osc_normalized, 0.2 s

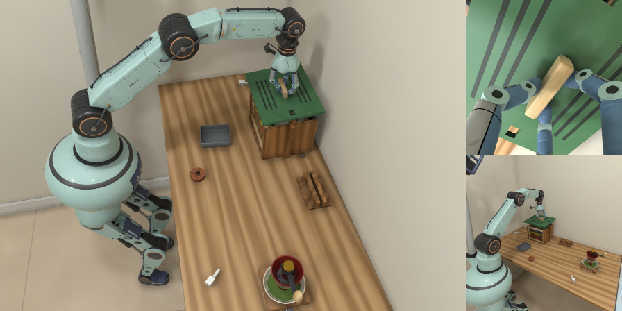R 595 192 260, -1 -1 -100, 98 22 -1, 31, tips 0 -11 148, 25 16 147, -25 16 147. Base. Camera 436 -863 1164, -1 63 -77, 100 1 -1

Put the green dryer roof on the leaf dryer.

[0.011, 0.029, -0.008, 0.001, -0.005, -0.010, 0.78, 0.000, 0.000, 0.000, 0.000, 0.000, 0.000, 0.000, 0.000, 0.000, 0.000, 0.000, 0.000]
